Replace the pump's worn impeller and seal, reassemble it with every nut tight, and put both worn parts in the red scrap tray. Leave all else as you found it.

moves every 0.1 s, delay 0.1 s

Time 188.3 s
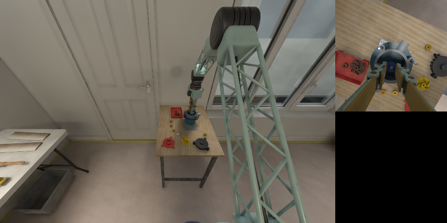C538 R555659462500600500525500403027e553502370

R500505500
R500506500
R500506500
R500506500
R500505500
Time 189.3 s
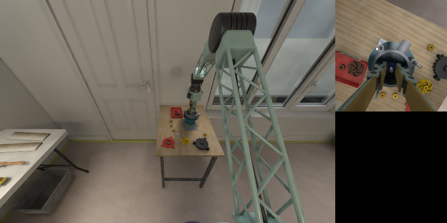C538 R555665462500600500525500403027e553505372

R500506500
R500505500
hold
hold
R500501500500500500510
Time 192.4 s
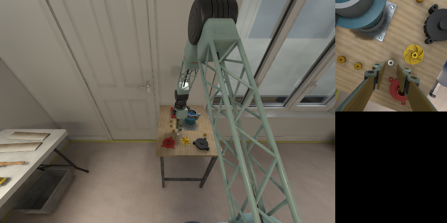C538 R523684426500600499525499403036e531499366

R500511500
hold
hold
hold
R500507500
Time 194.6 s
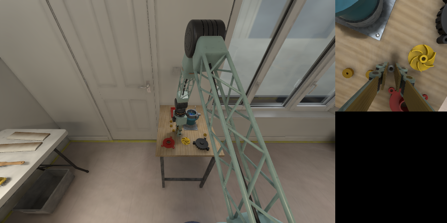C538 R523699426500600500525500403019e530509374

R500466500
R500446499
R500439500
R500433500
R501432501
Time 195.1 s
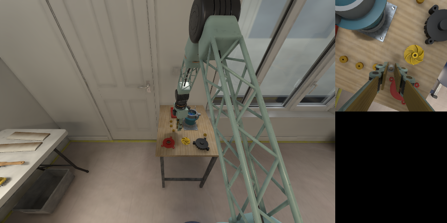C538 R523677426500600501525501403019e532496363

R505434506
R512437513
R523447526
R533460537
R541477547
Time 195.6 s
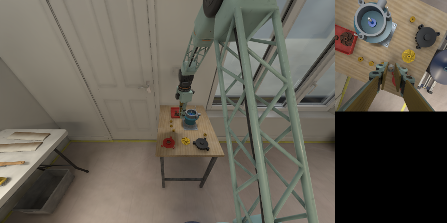C538 R529645433500600500525500403019e537480348

R545490550
R547499552
R546504550
R536517540
R525531527
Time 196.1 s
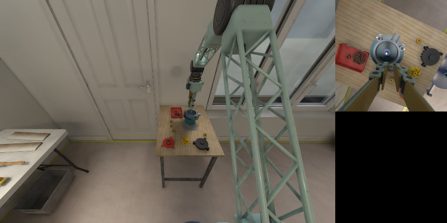C538 R552641458499600498525498403019e550490360

R512534513
R505526504
R501514500
hold
hold
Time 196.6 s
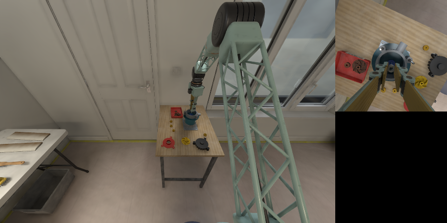C538 R556654462500600500525500403019e553499367

hold
hold
R500501500
R500502500
R500504500
R500505500
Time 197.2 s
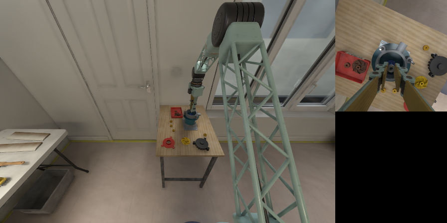C538 R556654463500600500525500403019e553499368

R500506500
R500506500
R500507500
R500507500
R500506500
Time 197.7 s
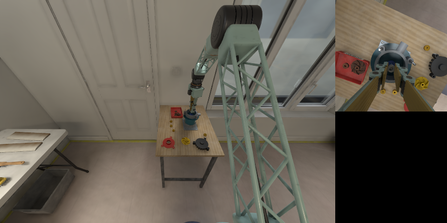C538 R556657462500600500525500403019e553501369

R500505500
R500506500
R500506500
R500506500
R500506500
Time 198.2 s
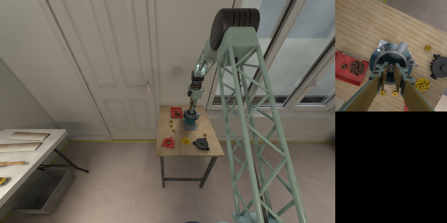C538 R556660462500600500525500403019e553503370

R500506500
R500506500
R500505500
R500506500
R500506500
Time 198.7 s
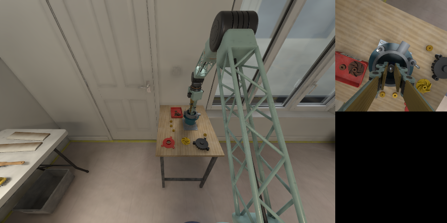C538 R556663462500600500525500403019e553504371

R500506500
R500505500
R500503500
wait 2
R500501500500500500514
hold
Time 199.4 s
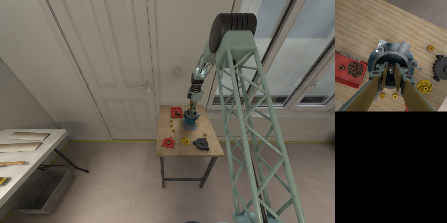C538 R556665462500600500525500403019e553505372

hold
hold
hold
hold
R500493500
R500480500
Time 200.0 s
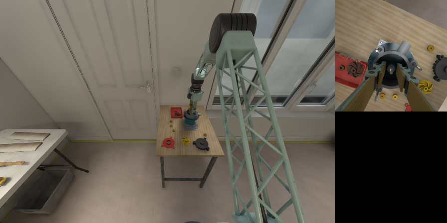C538 R556666462500600500525500403033e553505372

R500466500
R500458500
R499457495
R495461484
R490470468
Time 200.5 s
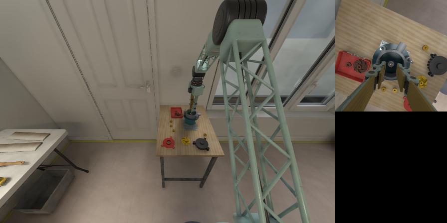C538 R556649462500600501525501403033e553496365

R484484453
R481496442
R479502438
R479506438
R480514440
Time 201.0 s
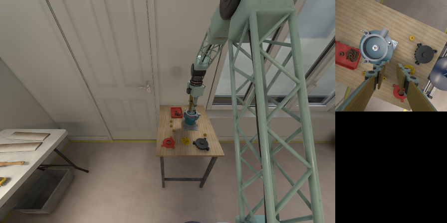C538 R548642438500600502525502403033e548479348

R482525445
R485537452
R488549463
R491558475
R495562486
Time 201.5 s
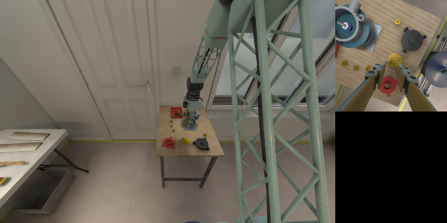C538 R539656412501600502525501403033e543475343

R499562494
R500556498
R500543500
R500527500
R500511500
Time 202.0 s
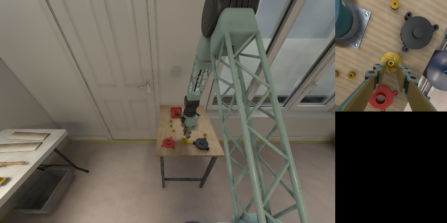C538 R538686408500600499525499403033e541493362

hold
hold
hold
R501508500
R502516500
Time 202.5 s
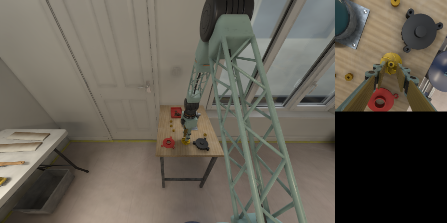C538 R538689408500600500525500403033e541495364

R502518501
R501513500500500500496
R501507500
R500505500
R500503500
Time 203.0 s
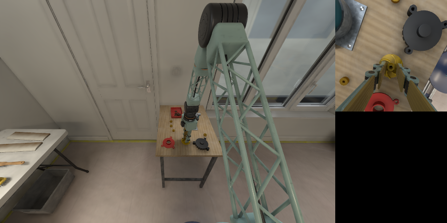C538 R539696408500600500525500403033e541500368

hold
hold
R500501500500500500490
R500501500500500500490
R500501500500500500491
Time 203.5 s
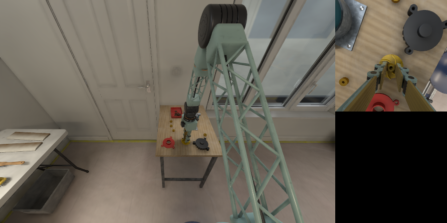C538 R539696408500600500525500403021e541500368

hold
hold
hold
hold
R500501500500500500490
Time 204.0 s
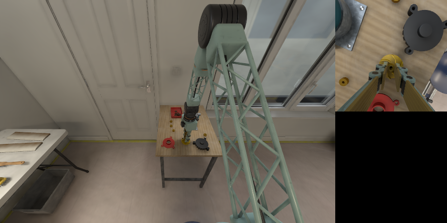C538 R539696408500600500525500403020e541501368

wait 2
R500484500
R500465500
R500444499
R500436500
R501430502
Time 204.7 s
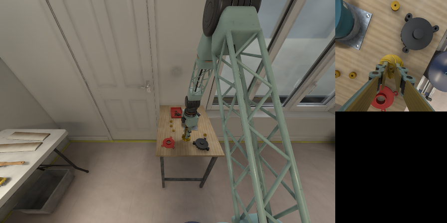C538 R539680408500600501525501403020e542491360

R502429507
R505433518
R509439529
R514452544
R517464555
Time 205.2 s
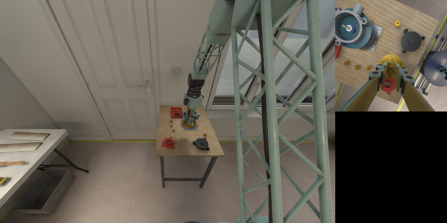C538 R541646417500600500525500403020e544473340

R519480564
R521491567
R521499570
R521504567
R517516554
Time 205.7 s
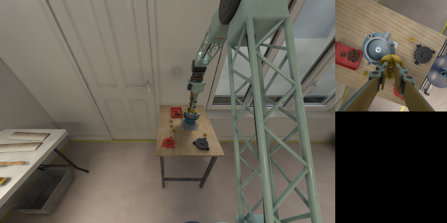C538 R552638449499600497525498403020e550483353

R512529538
R506533520
R502527507
R500515500
hold
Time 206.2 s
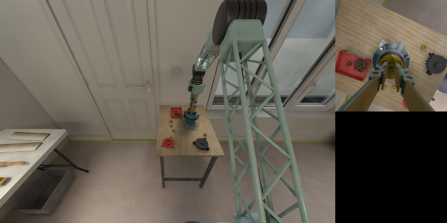C538 R556650463500600499525499403020e553498366

hold
hold
R501502500
R501502500
R501504500
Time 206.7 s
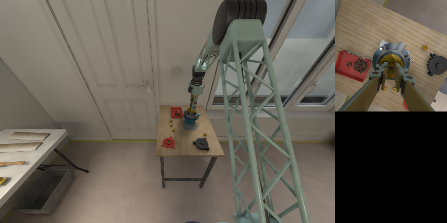C538 R556651462500600500525500403020e553498366

R500505500
R500506500
R500506500
R500506500
R500506500
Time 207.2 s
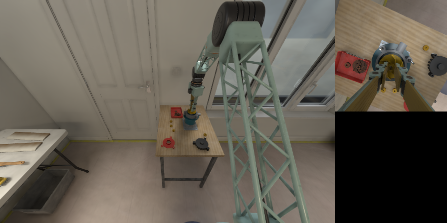C538 R556654463500600500525500403020e553499367

R500506500
R500506500
R500506500
R500506500
R500506500
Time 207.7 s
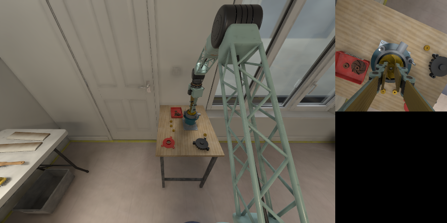C538 R556657463500600500525500403020e553501369

R500506500
R500506500
R500506500
R500504500
hold
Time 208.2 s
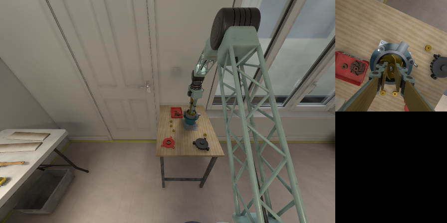C538 R556660463500600500525500403020e553502370

hold
R500502500500500500510
R500502500500500500508
hold
hold
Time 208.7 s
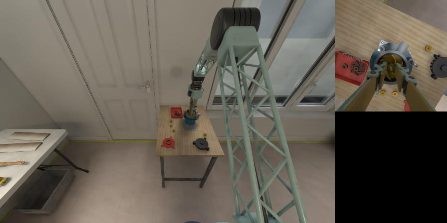C538 R556660463500600500525500403029e553502370

R500494500
R500481500
R499465499500497500500
R498456499500491500500
R487462493499482500513
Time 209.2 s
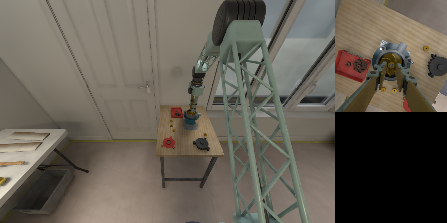C538 R556650462500600501528501404028e553498367

R469477483499471500500
R453492474499463500500
R445498470500460500500
R446501470500460500500
R448505471499460500500
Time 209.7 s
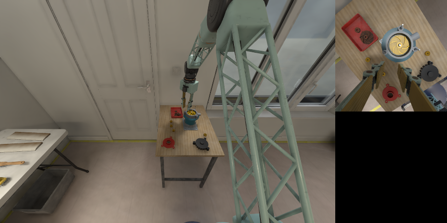C538 R537642452500600501576501435041e544488357

R454513475498460500500
R461521479498460501500
R470530483498460501500
R477538487499461501500
R485548492499461501500
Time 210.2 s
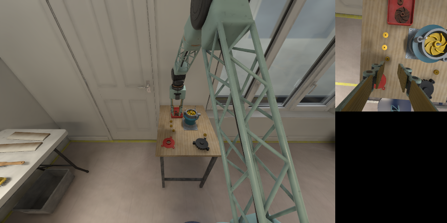C538 R516651441501600500600499502041e530486354

R492555495500460501500
R497560498500460501500
R499561499500461501500
R500554500500466501500
R501543500501474501500
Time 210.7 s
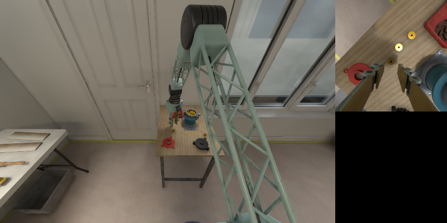C538 R512681439501600499575500566041e526501367

R501525500501484501500
R500511500501493501500
hold
hold
hold
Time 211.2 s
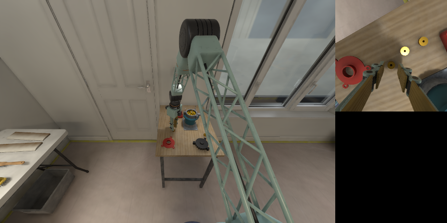C538 R513690439500600500560500580041e525509373

R500508500
R500515500
R500520500
R500516500
R500512500
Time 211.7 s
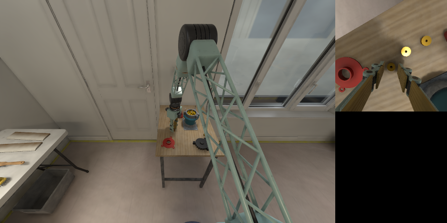C538 R513696439500600500560501580041e525512375

R500509500
R500504500
hold
hold
R500500500500500500474
hold
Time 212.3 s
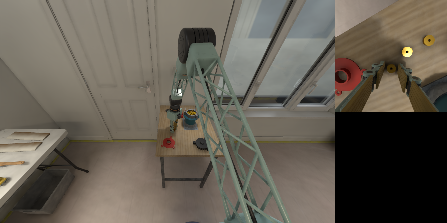C538 R513699439500600500560500580041e524515377

hold
hold
hold
hold
hold
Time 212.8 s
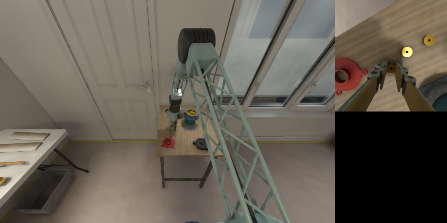C538 R513699439500600500560500580024e524515377

hold
R500483500
R500465500500498500500
R500444500500486500500
R500436501500474500500
R500429500499466499500
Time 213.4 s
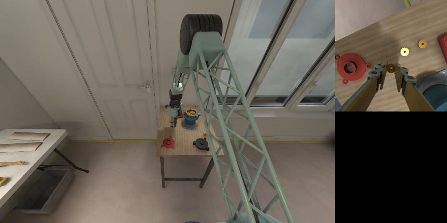C538 R513683439499600501549499587024e525506370

R501429501499463499500
R507435505498461499500
R515441509498460500500
R525454515499460500500
R533466519499461500500
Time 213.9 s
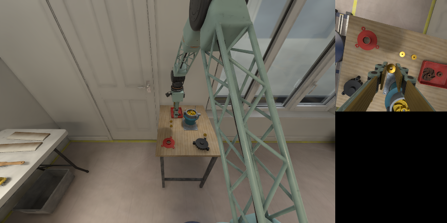C538 R517650441500600501483499599024e530487355

R542479523499463500500
R549488527500465500500
R553496530500465500500
R556500531501466499500
R554504530501466499500
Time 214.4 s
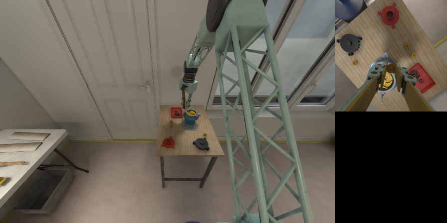C538 R540641454499600499427500568024e543488357

R543516523502466499500
R529529517502469499500
R514533508502479498500
R505525503502490498500
R500514500
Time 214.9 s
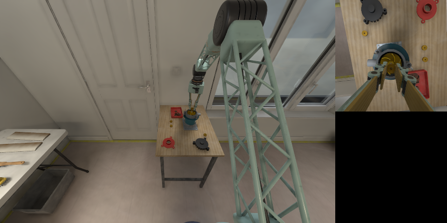C538 R556651463499600499403499525024e554498367

hold
R499500499500500500500
hold
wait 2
R500501500
R500502500
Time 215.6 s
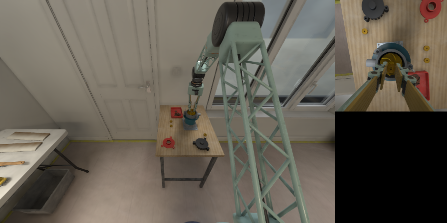C538 R556654463500600500403500524024e553499367

R500504500
R500505499
R500506500
R500506500
R500506500
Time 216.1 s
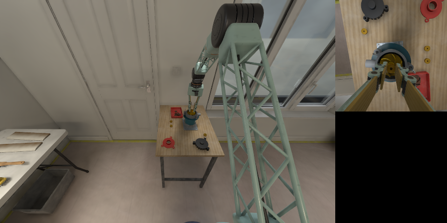C538 R556656462500600500403500524024e553500368

R500506500
R500505500
R500500500
hold
hold
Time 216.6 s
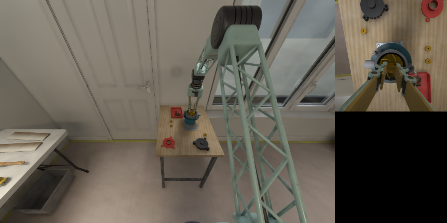C538 R556657462500600500403500524024e553501369

hold
hold
hold
R500500501500503500500
R501500501500517500500
R501501501500533500500
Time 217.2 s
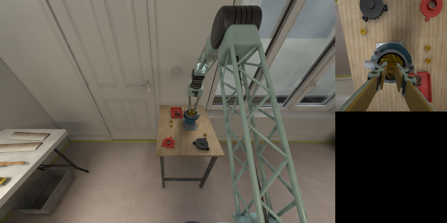C538 R556657462500600500404500527024e553501369

R501501501500542500500
R500501501500543500500
R500501501500543500500
R501501501500543500500
R501501501500544500500
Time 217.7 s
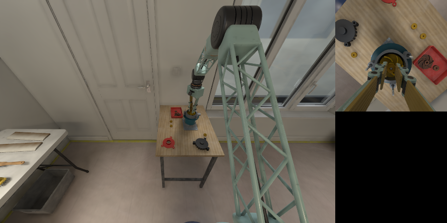C538 R556658462500600500447500585024e553501369

R501501501500544500500
R501501500500543500500
R501501500500543500500
R501501500500543500500
R501501500500543500500
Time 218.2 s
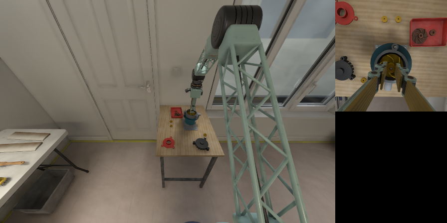C538 R556658462500600500522500598024e553501369

R501501500500544500500
R501501500500544500500
R501501500500543500500
R501501500499543500500
R501501500499544500500
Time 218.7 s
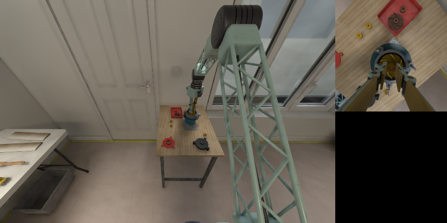C538 R556658462500600500584500555024e553501369

R501501500500544500500
R501501500500543500500
R501501500500543500500
R501501500500543500500
R501501500500543500500
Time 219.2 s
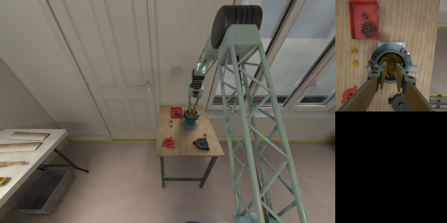C538 R556658462500600500598500480024e553501369

R501501500499543500500
R500501500500544500500
R500501500500544500500
R500501500500543500500
R501501500500543500500
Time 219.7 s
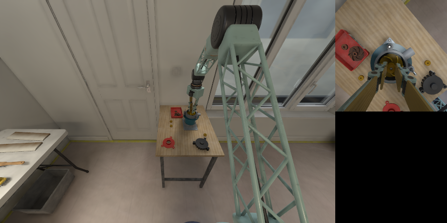C538 R556658462500600500556500417024e553501369

R501501500500543500500
R500501500499543500500
R500501500500542500500
R500501500500542500500
R500501500500543500500
